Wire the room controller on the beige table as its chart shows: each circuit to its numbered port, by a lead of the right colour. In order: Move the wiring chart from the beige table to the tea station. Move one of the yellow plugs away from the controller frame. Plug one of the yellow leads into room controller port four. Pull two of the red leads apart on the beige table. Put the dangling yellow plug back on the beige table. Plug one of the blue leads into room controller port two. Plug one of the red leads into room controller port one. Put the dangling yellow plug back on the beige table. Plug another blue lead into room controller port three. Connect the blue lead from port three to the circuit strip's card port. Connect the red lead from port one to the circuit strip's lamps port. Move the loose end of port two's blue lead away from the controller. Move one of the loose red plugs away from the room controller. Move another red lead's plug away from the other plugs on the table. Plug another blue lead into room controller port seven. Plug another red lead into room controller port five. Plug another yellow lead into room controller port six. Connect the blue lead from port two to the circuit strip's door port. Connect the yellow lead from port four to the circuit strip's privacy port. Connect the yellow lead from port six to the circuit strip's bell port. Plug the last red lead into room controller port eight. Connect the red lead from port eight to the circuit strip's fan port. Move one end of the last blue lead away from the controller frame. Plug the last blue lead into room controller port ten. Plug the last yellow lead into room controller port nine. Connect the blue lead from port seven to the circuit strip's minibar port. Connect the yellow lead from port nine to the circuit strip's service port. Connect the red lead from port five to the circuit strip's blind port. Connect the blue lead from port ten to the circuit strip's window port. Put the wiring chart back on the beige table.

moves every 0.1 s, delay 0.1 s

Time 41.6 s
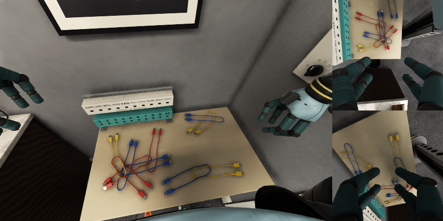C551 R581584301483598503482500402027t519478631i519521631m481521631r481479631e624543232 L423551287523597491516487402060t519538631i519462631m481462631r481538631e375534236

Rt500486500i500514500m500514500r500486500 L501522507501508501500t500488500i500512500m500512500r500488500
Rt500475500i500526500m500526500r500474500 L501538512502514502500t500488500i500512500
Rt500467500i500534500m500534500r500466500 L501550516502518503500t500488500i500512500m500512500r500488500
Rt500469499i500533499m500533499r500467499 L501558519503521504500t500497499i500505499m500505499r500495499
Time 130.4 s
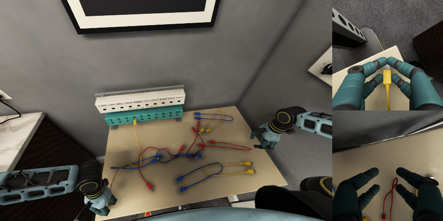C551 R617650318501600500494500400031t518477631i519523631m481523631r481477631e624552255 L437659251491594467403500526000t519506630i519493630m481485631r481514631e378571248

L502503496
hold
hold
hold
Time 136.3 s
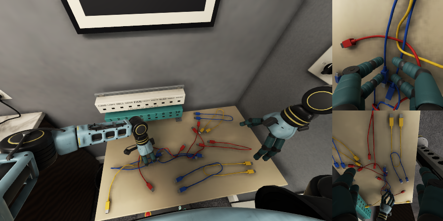C551 R581608300474597500498500400112t518434631i519566631m481566631r481434631e622538231 L478663299514593466456536582014t519515631i519485631m481485631r481514631e411581279

L502501494501501501500
L502501494502500501500r500501500
L502502493503500502500r500502500
L502502492504500502500r500502501
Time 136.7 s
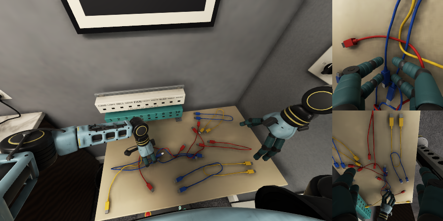C551 R581608300474597500498500400112t518434631i519566631m481566631r481434631e622538231 L479663298513594468456535583014t519515631i519485631m481484631r481515631e411581279

L502502492506500504500
L503502492508500505500r500501501e501494503
L503502491511500506500
L504503490513500507500r500500501
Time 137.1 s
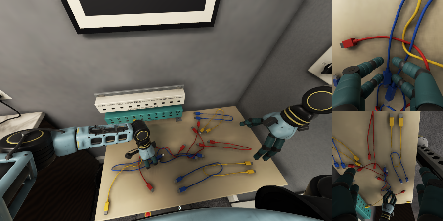C551 R581608300474597500498500400112t518434631i519566631m481566631r481434631e622538231 L479663296509596475455526585014t519515631i519485631m481484631r481516631e411579279

L504503490516500509500
L503504491518500510500
L502504493514501508500r500498500
Lr500498500
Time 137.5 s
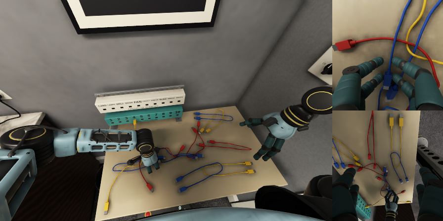C551 R581608300474597500498500400112t518434631i519566631m481566631r481434631e622538231 L480664294499600495453505588014t519515631i519485631m481485631r481516632e413578281

hold
hold
Lr500498499
Lt500495500i500504500m500505500r500493499
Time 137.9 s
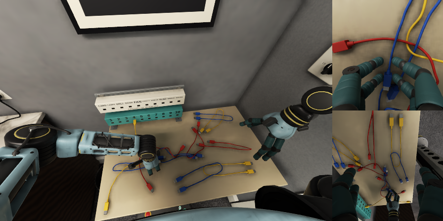C551 R581608300474597500498500400112t518434631i519566631m481566631r481434631e622538231 L480664294497600499454500589014t519515631i519485631m481485631r481516632e413578281

hold
L499501499t500495500i500505500m500501500r500499500
Lt500495500i500505500m500500499
Lt500495500i500505500r500500499
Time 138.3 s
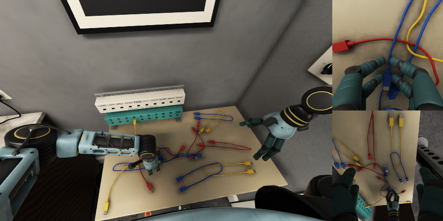C551 R581608301474597500498500400112t518434631i519566631m481566631r481434631e622538231 L480664294497600499454500589005t519510631i519489631m481485632r481515632e413578282

Lt500495500i500505500
L499501499500500499500t500495500i500505500
L499501499501500498500t500494500i500505500
Lt500493499i500507499
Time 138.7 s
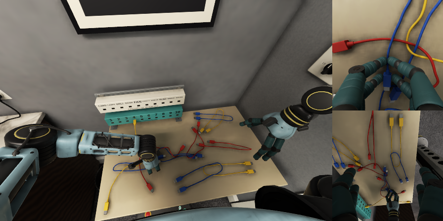C551 R581608301474597500498500400112t518434631i519566631m481566631r481434631e622538231 L480665294498600499454500589000t519507632i519492632m481485631r481515631e413578281

Li500508499
L500502498500500499500t500486493i500519490m500516494r500484494
Lt500476486i500533478m500531484r500469484
L499502499t500470479i500541466m500539473r500460473
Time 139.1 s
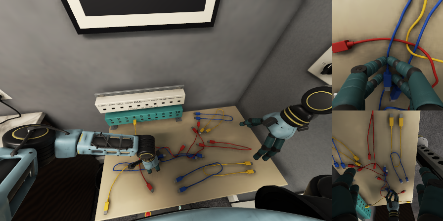C551 R581608301474597500498500400112t518434631i519566631m481566631r481434631e622538231 L480664293499600499454500589000t519505632i519493633m481486631r481513631e412578281

hold
Lr500462473
hold
hold
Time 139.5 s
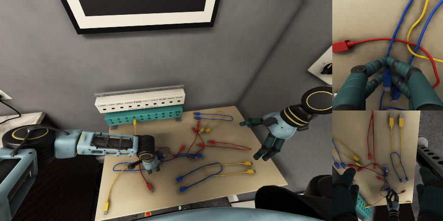C551 R581608301474597500498500400112t518434631i519566631m481566631r481434631e622538231 L480665293499600499454500589000t519504632i519494632m481487631r481512631e412579281

L499495500
L500488499
L505476499501498500500
L512468497501495500500
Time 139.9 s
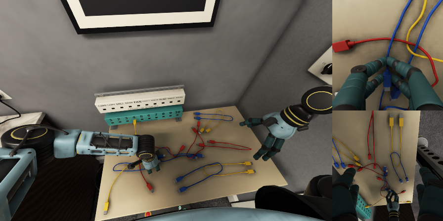C551 R581608300474597500498500400112t518434631i519566631m481566631r481434631e622538231 L481662293499600499454500589000t519504632i519494632m481487631r481512631e412577281

L529474495500489500500
L544484494500484499500
L549493495500480499500e541509511
L539494498500478500500
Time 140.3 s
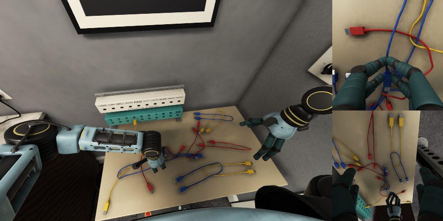C551 R581608301474597500498500400112t518434631i519566631m481566631r481434631e622538231 L491654292499600500442500582000t519504632i519494632m481487631r481512631e421578285

L509489506500477500500
L478483515501477500500
L454478522501477499500
L444477525500478499500
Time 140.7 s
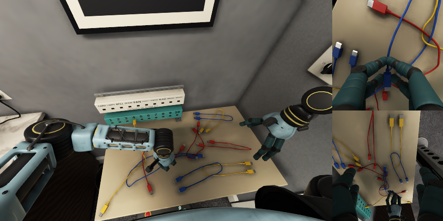C551 R581608300474597500498500400112t518434631i519566631m481566631r481434631e622538231 L493650295499600500422499563000t519504632i519494632m481487631r481512631e417576284

L442479526500477499500
L442482527500477500500
L441488527501476500500
L440493528502475500500
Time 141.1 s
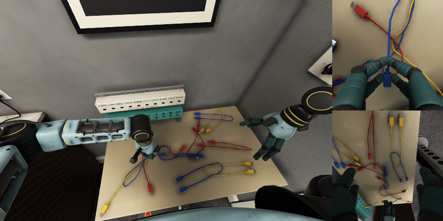C551 R581608300474597500498500400112t518434631i519566631m481566631r481434631e622538230 L474643305501600500408500539000t519504632i519494632m481487631r481512631e402571277

L439498528502474500500e469489478
R499499499500500500500 L439502529502474500500
L440507529502475501500
L443511530503476501500
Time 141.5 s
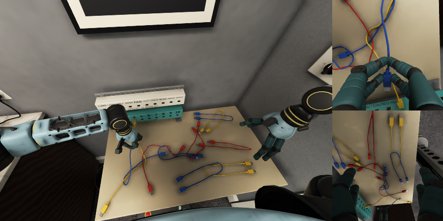C551 R581608301474597500498500400112t518434631i519566631m481566631r481434631e623538231 L453643315501600502400501509000t519504632i519494632m481487631r481512631e392569270

L452515532502480501500
L462516534502485501500
L477514531
L488510526502496500500
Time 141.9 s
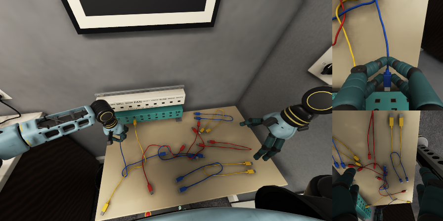C551 R581608301474597500498500400112t518434631i519566631m481566631r481434631e623538231 L437648326499600504401500486000t519504632i519494632m481487631r481512631e392570269

L496506516501499500500
hold
hold
hold
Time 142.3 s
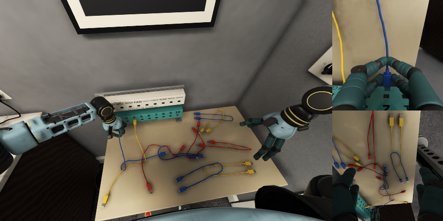C551 R581608300474597500498500400112t518434631i519566631m481566631r481434631e622538230 L435650332499600504401500485000t519504632i519494632m481487631r481512631e393571270

hold
hold
hold
L499497503498500500500
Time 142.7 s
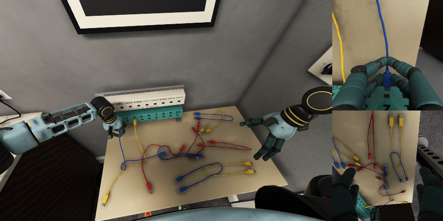C551 R581608300474597500498500400112t518434631i519566631m481566631r481434631e622538231 L436650332499600505401500485000t519504632i519494632m481487631r481512631e394571270

L499495507496500499500
L499495509
L499497509
L499498507
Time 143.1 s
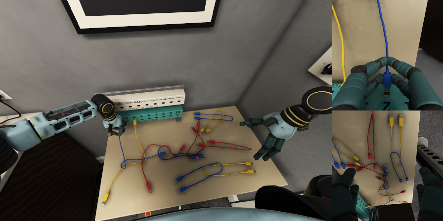C551 R581608300474597500498500400112t518434631i519566631m481566631r481434631e622538230 L435649334500600501401500485000t519504632i519494632m481487631r481512631e396571273

L499499506
L499499505
L499500504
hold
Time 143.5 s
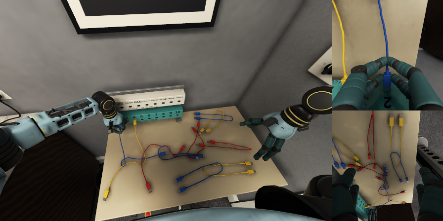C551 R581608300474597500498500400112t518434631i519566631m481566631r481434631e622538230 L435649337500600501401500485000t519504632i519494632m481487631r481512631e397571274

L499499501500500500500
hold
hold
hold
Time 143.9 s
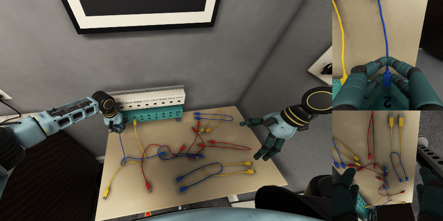C551 R581608301474597500498500400112t518434631i519566631m481566631r481434631e622538231 L435649337500600500401500485000t519504632i519494632m481487631r481512631e398571274

L499499504
L498499507
L498499511
L498499512
